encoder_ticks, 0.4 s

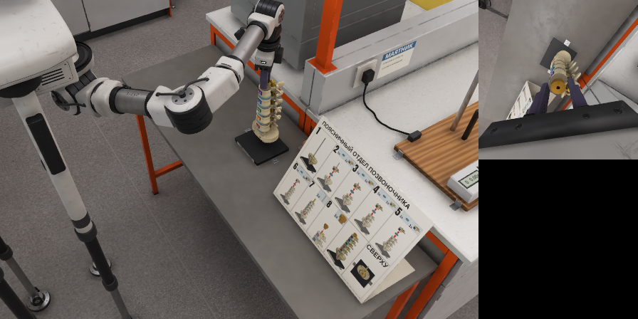R joints 65 101 -80 93 -78 99 -104, 744 -156 283, 0 0 -100, 72 69 0, 36. Torso joints 623. Base. Camera 80 -1032 1171, 36 55 -75, 84 -54 1
2789,3200,1141,3109,1161,3177,869,36,623,0,0,2048

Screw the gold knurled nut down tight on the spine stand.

2783,3188,1154,3105,1147,3196,373,36,622,0,0,2048
